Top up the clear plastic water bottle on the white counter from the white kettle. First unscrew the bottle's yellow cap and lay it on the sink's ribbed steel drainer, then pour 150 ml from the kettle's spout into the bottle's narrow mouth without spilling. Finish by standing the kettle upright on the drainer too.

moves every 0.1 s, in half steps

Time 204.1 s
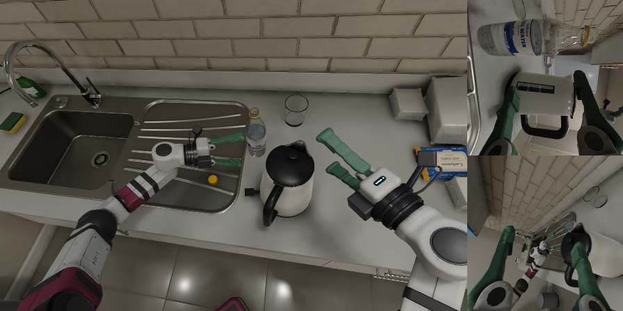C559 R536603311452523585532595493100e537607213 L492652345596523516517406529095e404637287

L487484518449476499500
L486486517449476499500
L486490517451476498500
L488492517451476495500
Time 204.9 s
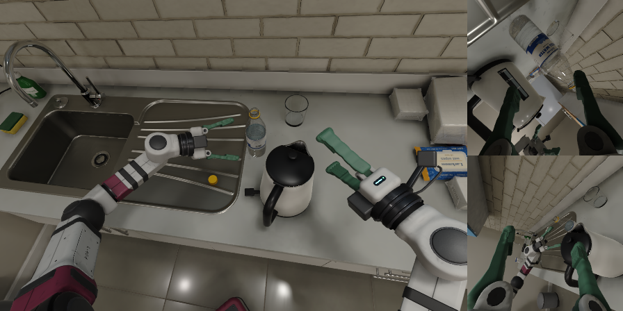C559 R536603311452523585532595493100e537607213 L487649353590534528490454588095e401630290

L502516520451474489500
L504518518454476486500
L505516517461478488500
L504514513468482492500
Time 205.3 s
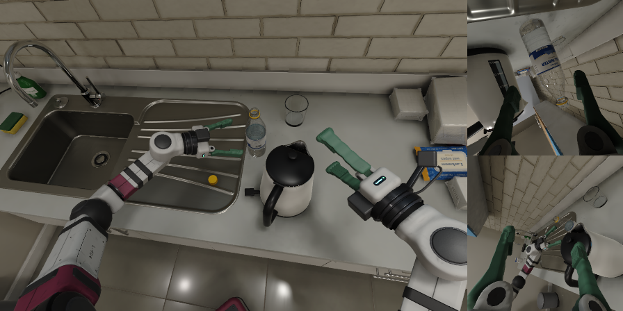C559 R536603311452523585532595493100e537607213 L488653357587536532470488595095e404631291

L503510509477488494500
L501506504486494497500
L501502501
hold
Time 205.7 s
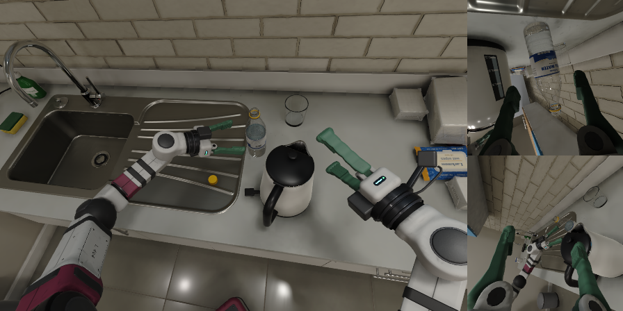C559 R536603311452523585532595493100e537607213 L488654358587537533464500593095e406632292

hold
L507504502
L515510505500500500497
L524516510
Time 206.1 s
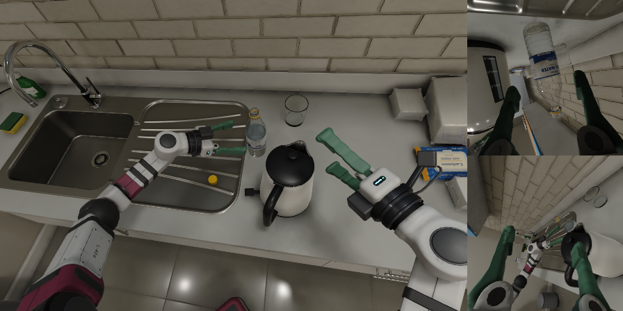C559 R536602311452523585532595493100e537607213 L490655359587537533464500593095e408633292

L532522513500498500494
L538526513
L539524515
L537518512500500500494
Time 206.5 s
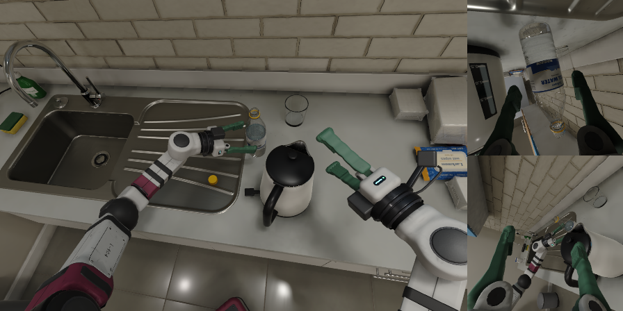C559 R536603311452523585532595493100e537607213 L498660362587537533464500593089e419637293

L532516510500500500496
L527512510
L522510509
L517508506
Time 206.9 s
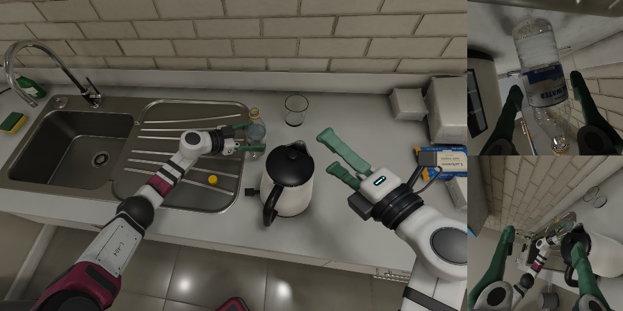C559 R536603311452523585532595493100e537607213 L504664365587537533464501593085e428637294

L511504503
hold
hold
hold
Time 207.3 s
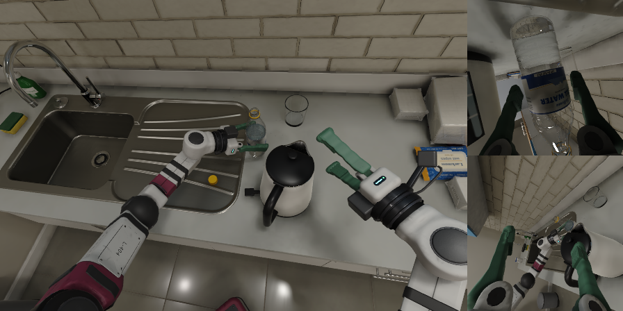C559 R536603311452523585532595493100e537607213 L506664365587537533464500593085e430637294

L500498500500500500471
hold
L500500500
hold
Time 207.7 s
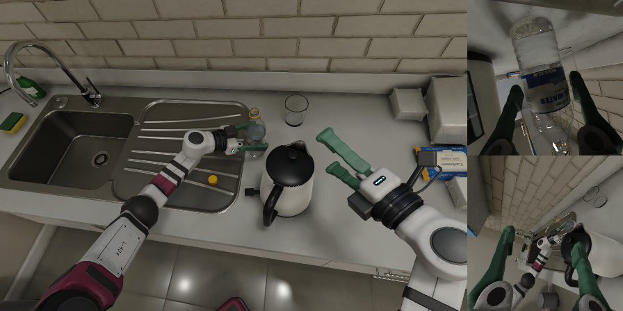C559 R536603311452523585532595493100e537607213 L506664365587537533464500593080e430637294

hold
hold
hold
hold
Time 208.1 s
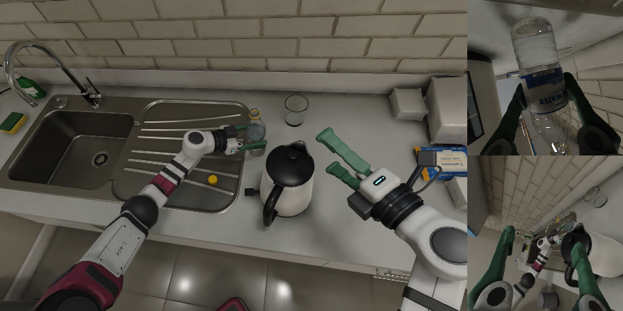C559 R536603311452523585532595493100e537607213 L506664365587537533464500593060e430637294

hold
hold
L501496499
L501492499501500501500
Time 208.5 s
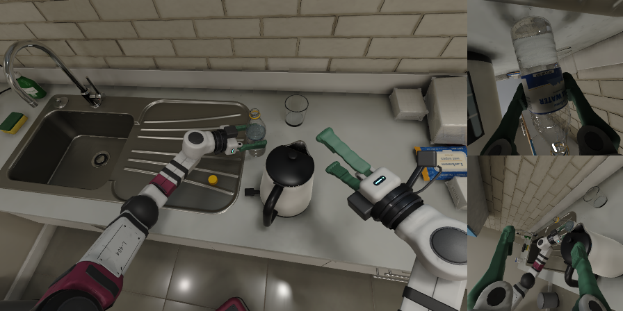C559 R536603311452523585532595493100e537607213 L506664365587537533464500593058e430637294

L503484500504502501500
L503476500506502503500
L504470499508504506500
L506468497513504507500
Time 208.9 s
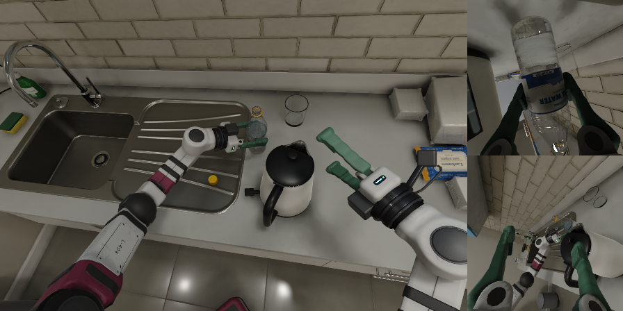C559 R536603311452523585532595493100e537607213 L506661365586538533465497594058e429635296

L510466496515506507500
L511466497518508510500
L516468499522508512500
L516472499524508513500
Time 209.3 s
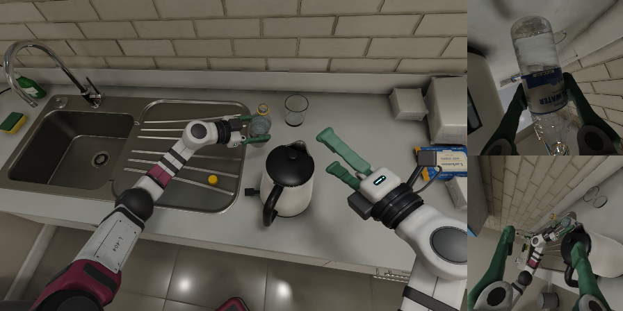C559 R536603311452523585532595493100e537607213 L509654365585541535471480594058e428633298

L514474497524510513500
L514478497522510515500
L516482499524510513500
L517482497525510515500
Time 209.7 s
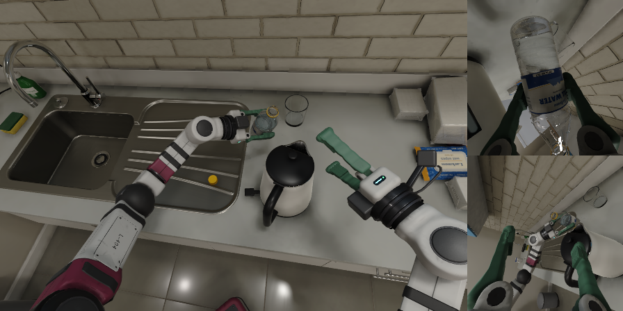C559 R536603311452523585532595493100e537607213 L513649365583543536482460590058e430630299

L517482497525510515500
L514484497525510515500
L514484497525510515500
L516482499525508515500
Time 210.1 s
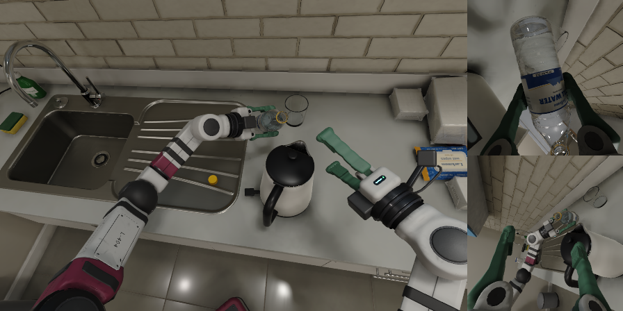C559 R536603311452523585532595493100e537607213 L517646365580546539494442581058e432628301

L517482497525508515500
L516482496524510513500
L511486497521508513500
L510486499521506513500
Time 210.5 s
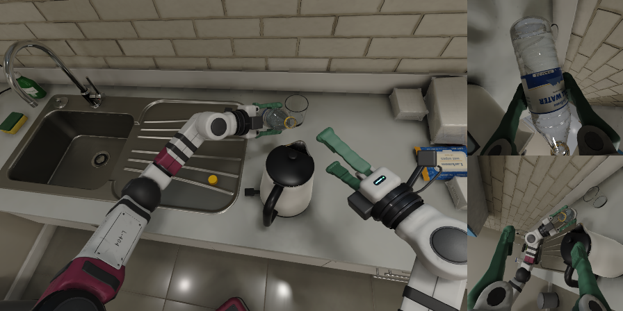C559 R536603311452523585532595493100e537607213 L520643365578547542506429570058e434627302

L509486497521506510500
L506488497520504509500
L501488499520502509500
L499488499518500507500
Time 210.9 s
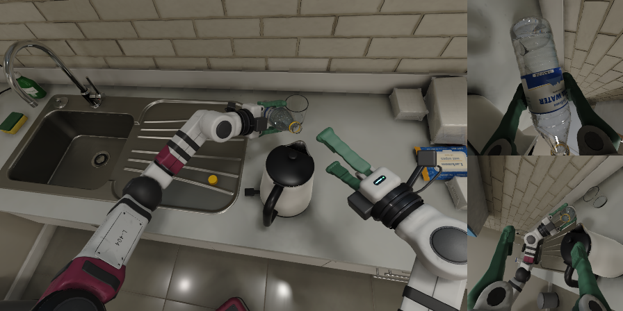C559 R536603311452523585532595493100e537607213 L522641365575546547514419557058e435626302

L499490499517500506500
L499490499517500506500
L499490499517500506500
L499492499514500506500
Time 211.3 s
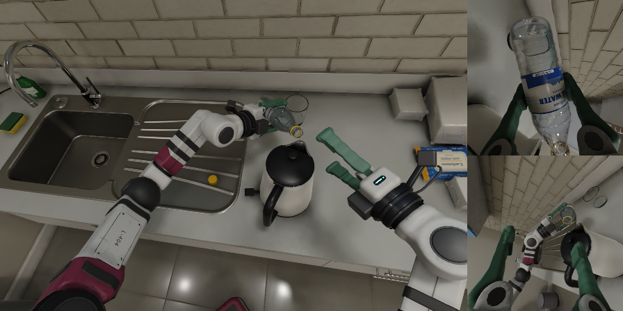C559 R536603311452523585532595493100e537607213 L521640365573543553517413547058e434627302

L499492499511500506500
L500492497508500503500
L500494497507500502500
hold
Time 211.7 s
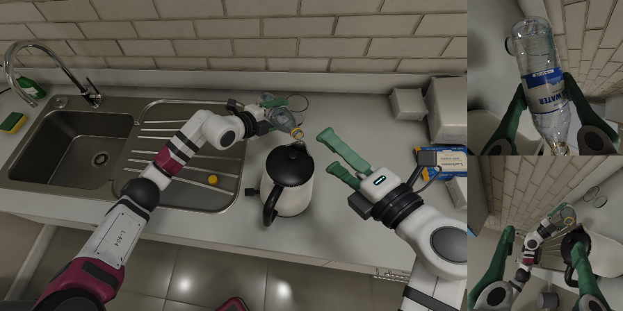C559 R536603311452523585532595493100e537607213 L522639366572542555520411541058e434627301

hold
L499498499501500501500
hold
L499496499503500500500
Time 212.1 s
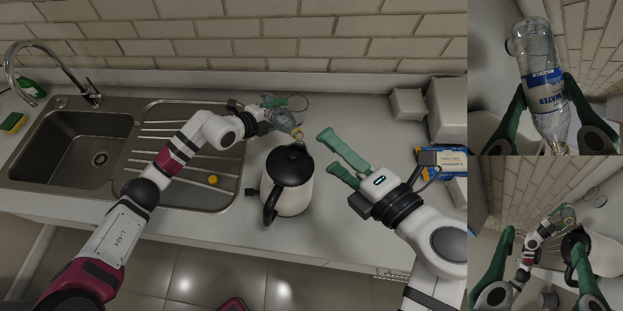C559 R536603311452523585532595493100e537607213 L521639366572542556521411540058e434627301

L499496499504500501500
L499496499506500503500
L499494499507500502500
L499494499508500503500
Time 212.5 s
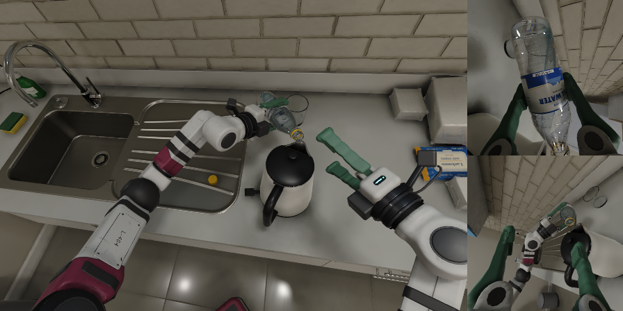C559 R536603311452523585532595493100e537607213 L521638366571541557522410537058e433627301

L499496499510500504500
L499496499508500503500
L499496499508500503500
L499496499508500503500
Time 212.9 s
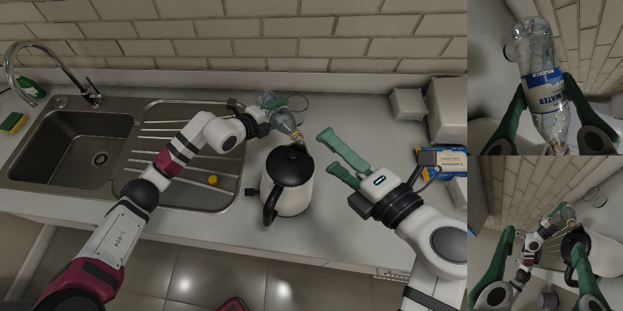C559 R536603311452523585532595493100e537607213 L521638366570539560524408531058e433628301

L499496499507500502500
hold
L500496497
hold
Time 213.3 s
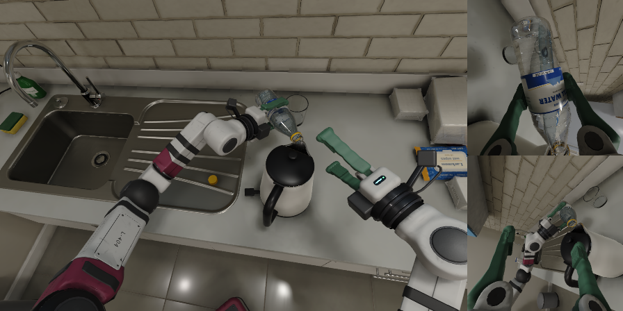C559 R536603311452523585532595493100e537607213 L521638366570537561525407528058e433628301

hold
hold
L499496499501500501500
L500496497
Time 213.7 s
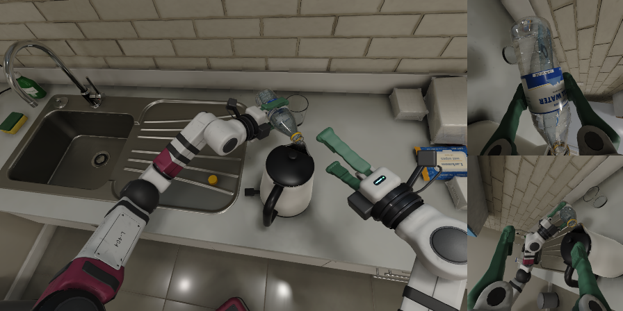C559 R536603311452523585532595493100e537607213 L521638366569538561525407528058e433628301

hold
L499496496
hold
hold
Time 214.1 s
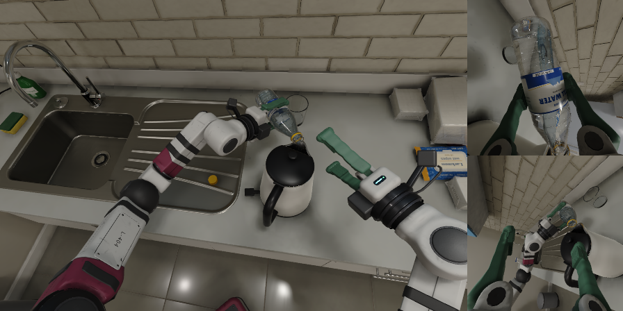C559 R536603311452523585532595493100e537607213 L521638366569538561525407528058e433628301

hold
hold
hold
hold
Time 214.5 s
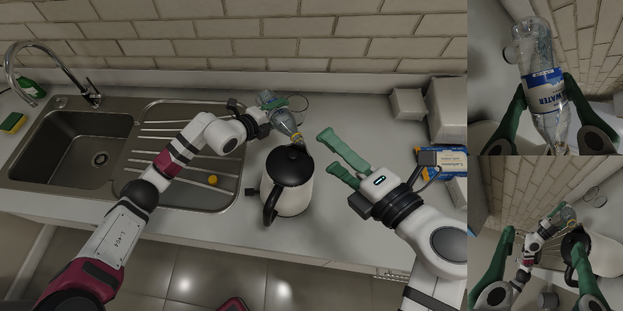C559 R536603311452523585532595493100e537607213 L521638366569538561525407528058e433628301

hold
hold
hold
hold
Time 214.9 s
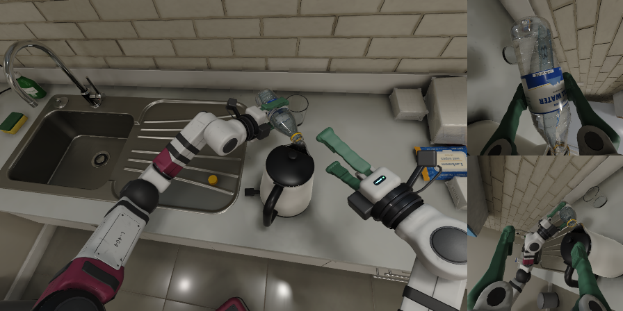C559 R536603311452523585532595493100e537607213 L521638366569538561525407528058e433628301

hold
hold
hold
hold
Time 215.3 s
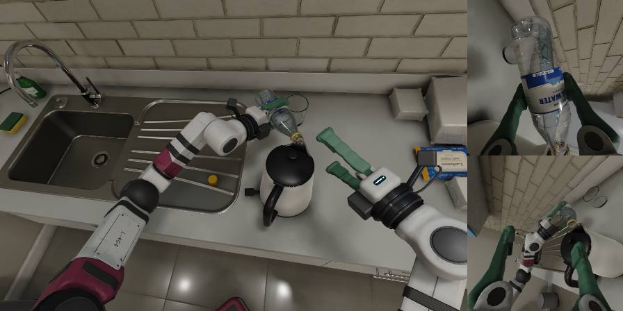C559 R536603311452523585532595493100e537607213 L521638366569538561525407528058e433628301

hold
hold
hold
hold
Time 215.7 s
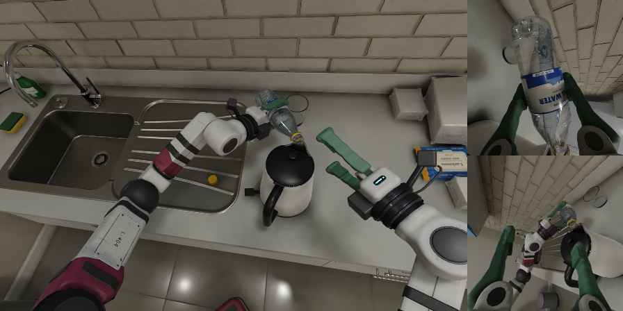C559 R536603311452523585532595493100e537607213 L521638366569538561525407528058e433628301

hold
hold
hold
hold
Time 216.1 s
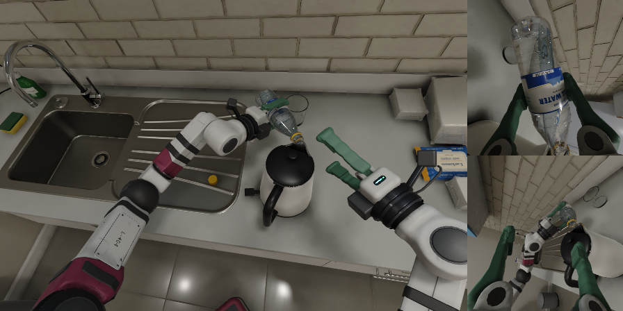C559 R536603311452523585532595493100e537607213 L521638366569538561525407528058e433628301

hold
hold
hold
hold
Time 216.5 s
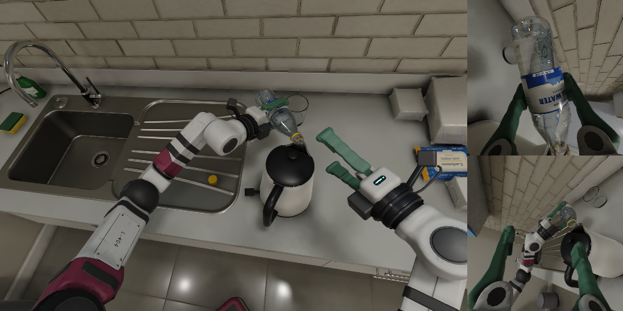C559 R536603311452523585532595493100e537607213 L521638366569538561525407528058e433628301

hold
hold
hold
hold
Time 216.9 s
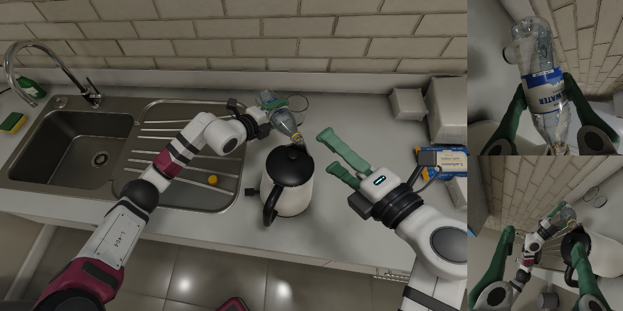C559 R536603311452523585532595493100e537607213 L521638366569538561525407528058e433628301

hold
hold
hold
hold
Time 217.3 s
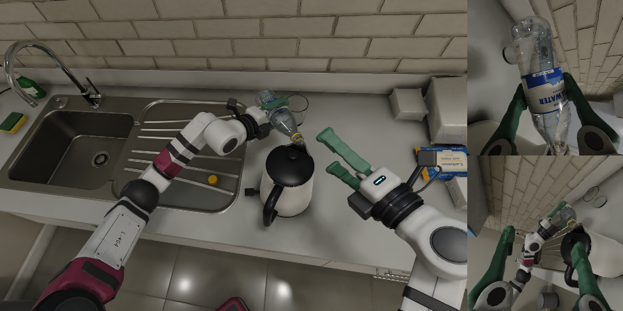C559 R536603311452523585532595493100e537607213 L521638366569538561525407528058e433628301

hold
hold
hold
hold
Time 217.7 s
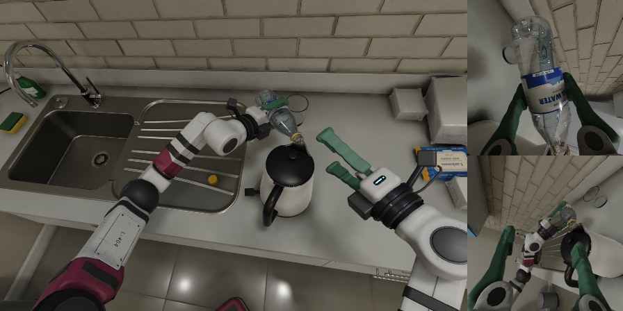C559 R536603311452523585532595493100e537607213 L521638366569538561525407528058e433628301

hold
hold
hold
hold
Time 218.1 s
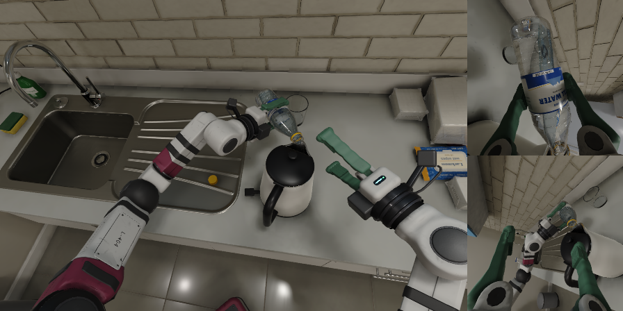C559 R536603311452523585532595493100e537607213 L521638366569538561525407528058e433628301

hold
hold
hold
hold
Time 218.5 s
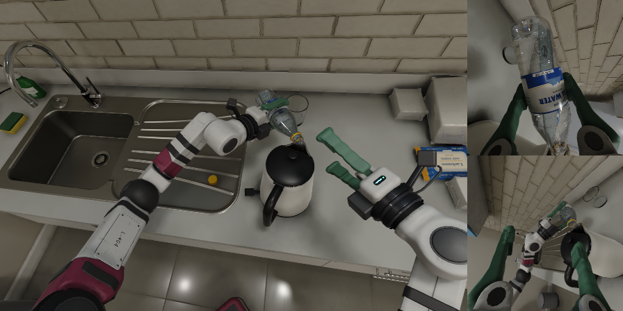C559 R536603311452523585532595493100e537607213 L521638366569538561525407528058e433628301

L499494499501500501500
L500492497504500501500
L500492497506500503500
L499494499506500503500
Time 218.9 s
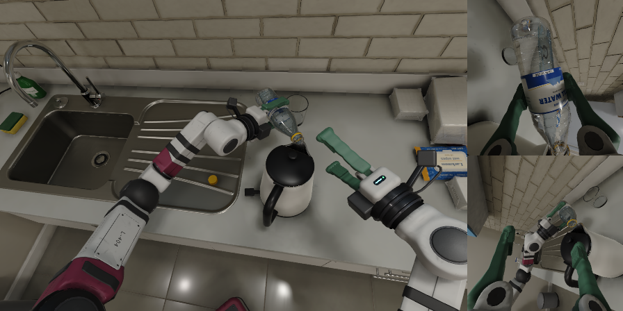C559 R536603311452523585532595493100e537607213 L521637366569537562526407527058e433628301

L499492499
L499492499504500501500
L499492499507500502500
L499492499
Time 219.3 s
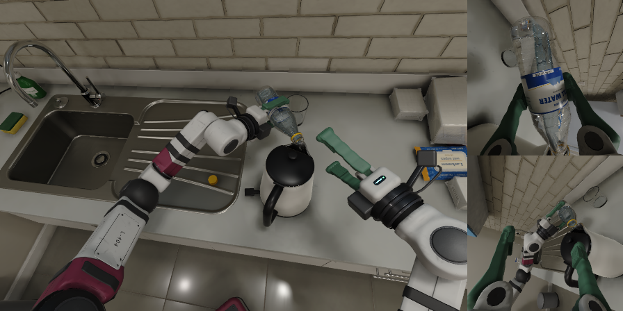C559 R536603311452523585532595493100e537607213 L521636366568536563528407523058e433628301

L499492499504500501500
hold
hold
hold
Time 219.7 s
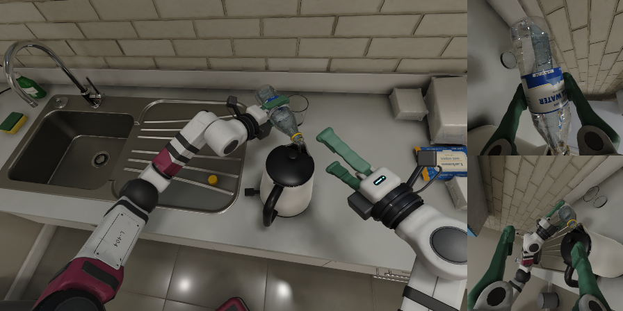C559 R536603311452523585532595493100e537607213 L521635366568535564528407521058e433628301

hold
hold
hold
hold
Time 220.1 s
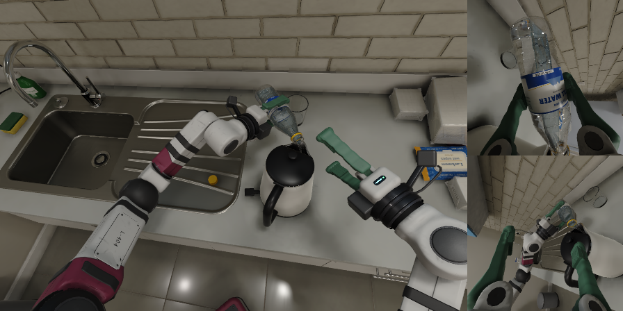C559 R536603311452523585532595493100e537607213 L521635366568535564528407521058e433628301

hold
hold
hold
hold
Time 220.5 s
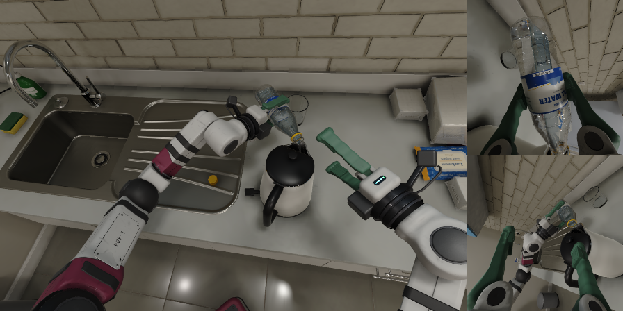C559 R536603311452523585532595493100e537607213 L521635366568535564528407521058e433628301

hold
hold
hold
hold
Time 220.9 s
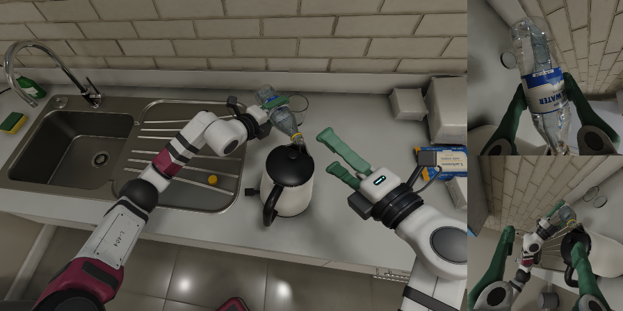C559 R536603311452523585532595493100e537607213 L521635366568535564528407521058e433628301

hold
hold
hold
hold
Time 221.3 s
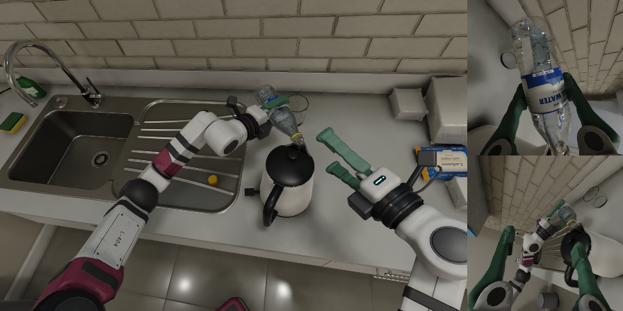C559 R536603311452523585532595493100e537607213 L521635366568535564528407521058e433628301

hold
hold
hold
hold
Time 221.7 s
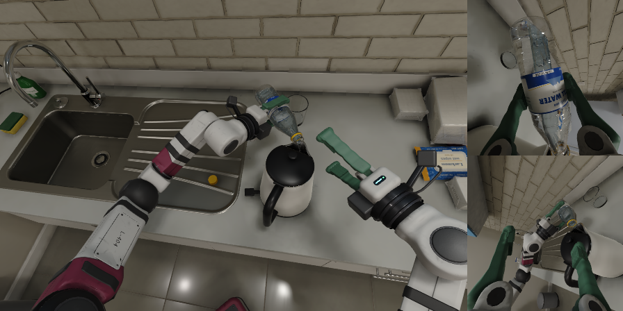C559 R536603311452523585532595493100e537607213 L521635366568535564528407521058e433628301

hold
hold
hold
hold
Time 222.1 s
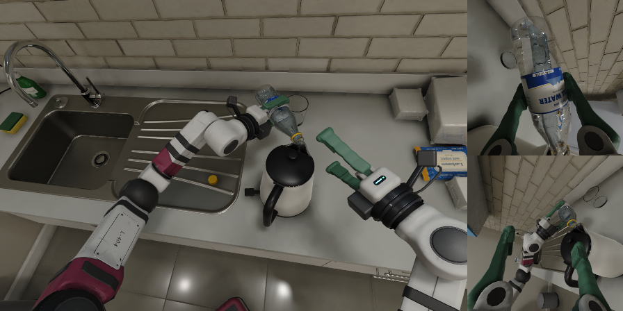C559 R536603311452523585532595493100e537607213 L521635366568535564528407521058e433628301

hold
hold
hold
hold
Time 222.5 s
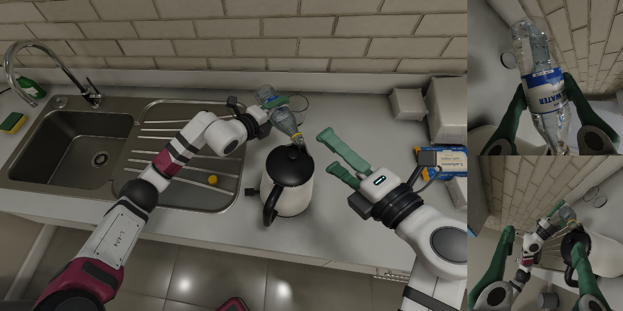C559 R536603311452523585532595493100e537607213 L521635366568535564528407521058e433628301

hold
hold
hold
hold
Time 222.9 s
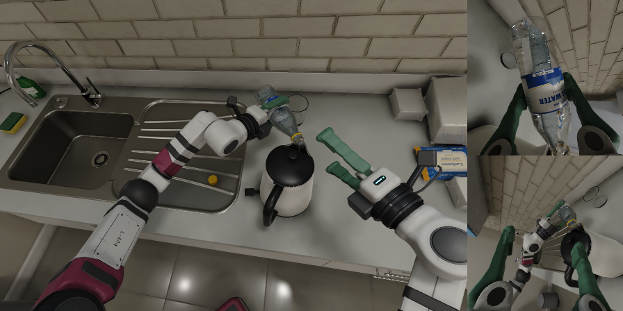C559 R536603311452523585532595493100e537607213 L521635366568535564528407521058e433628301

hold
hold
hold
hold
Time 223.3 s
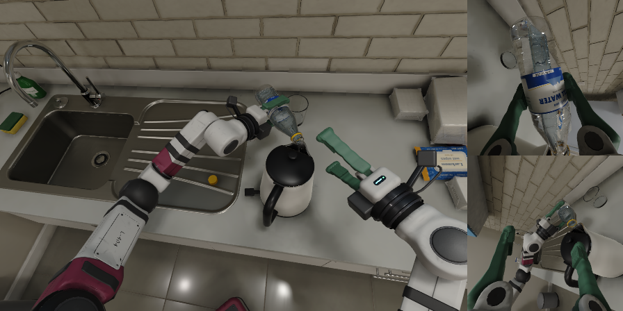C559 R536603311452523585532595493100e537607213 L521635366568535564528407521058e433628301

hold
hold
hold
hold
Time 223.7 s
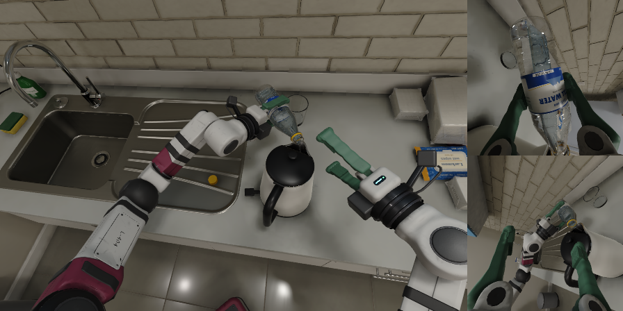C559 R536603311452523585532595493100e537607213 L521635366568535564528407521058e433628301

L499496499501500501500
hold
L500494497503500500500
hold
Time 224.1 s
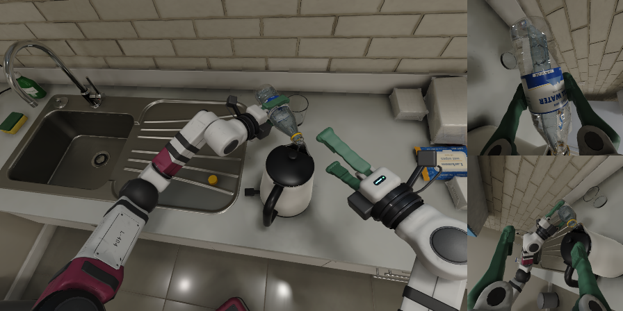C559 R536603311452523585532595493100e537607213 L521635366568535564529406520058e432628301

L499496499501502501500
hold
L499496499503500500500
hold
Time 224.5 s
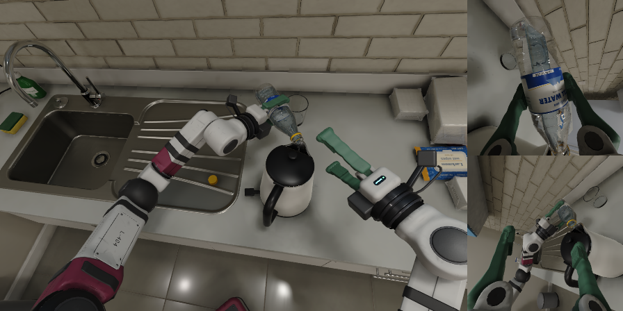C559 R536603311452523585532595493100e537607213 L521635366568535564530407519058e432627301

hold
hold
hold
hold
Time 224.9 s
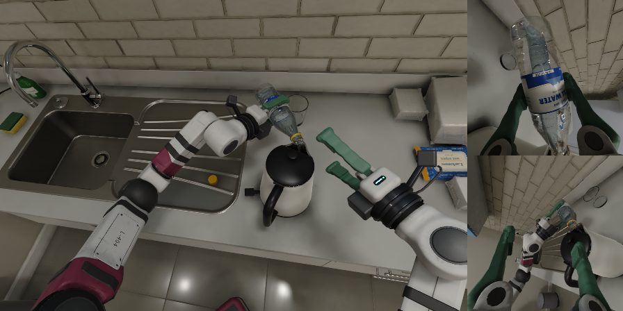C559 R536603311452523585532595493100e537607213 L521635366568534564529406519058e432628301

hold
hold
hold
hold
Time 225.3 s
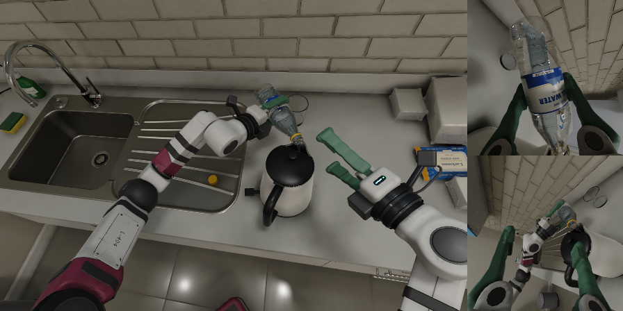C559 R536603311452523585532595493100e537607213 L521635366568535564529406519058e432628301

hold
hold
hold
hold
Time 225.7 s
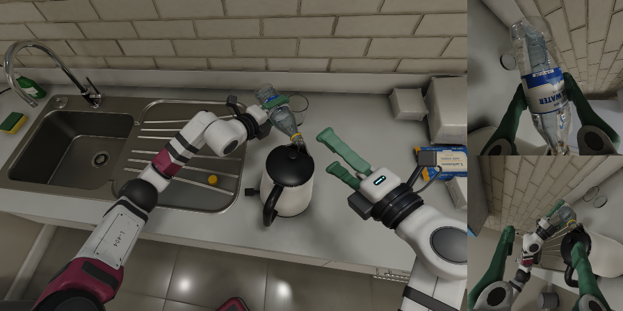C559 R536603311452523585532595493100e537607213 L521635366568535564529406519058e432628301

hold
hold
L500496500501500501500
hold
